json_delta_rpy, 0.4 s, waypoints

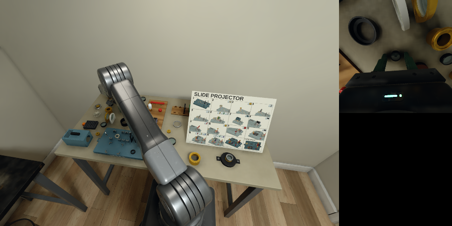R 600 447 17, 0 0 -100, 31 95 0, 49. Base. Camera -87 17 751, 70 12 -70, 17 -99 0

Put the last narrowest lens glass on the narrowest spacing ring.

{"arm": {"position": {"x": -0.1, "y": -0.1, "z": 0.2}, "rotation": {"roll": 0.1, "pitch": 0.3, "yaw": 0.0}, "grip": 0.12}, "base": {"forward": 0.0, "left": -0.1, "turn_left": 0.0}}
